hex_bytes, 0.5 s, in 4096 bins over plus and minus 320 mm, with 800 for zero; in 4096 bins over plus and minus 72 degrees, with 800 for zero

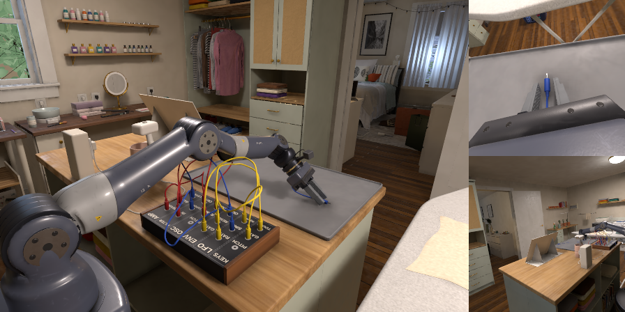R 278 448 826, 65 67 -35, -49 1 -87, 29. Base. Camera 470, 0 34 94, 100 1 0

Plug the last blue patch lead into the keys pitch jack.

800800800800800800FFF800800800
